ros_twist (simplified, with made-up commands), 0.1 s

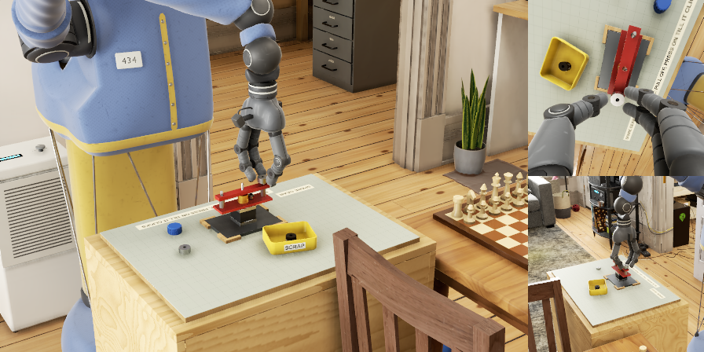R 699 50 121, 0 -1 -100, -97 -25 0, 25, tips 0 -25 177, 15 23 178, -15 23 178. Camera 2249 -754 894, -81 42 -41, 47 88 -1

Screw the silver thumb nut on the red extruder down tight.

twist: {linear: {x: 0.001, y: 0.003, z: -0.004}, angular: {x: 0.00, y: -0.02, z: 1.88}}
gripper: {position: 0.025}
thumb: {thumb_x: 0.000, thumb_y: 0.000, thumb_z: 0.000}
index: {index_x: 0.000, index_y: 0.000, index_z: 0.000}
middle: {middle_x: 0.000, middle_y: 0.000, middle_z: 0.000}
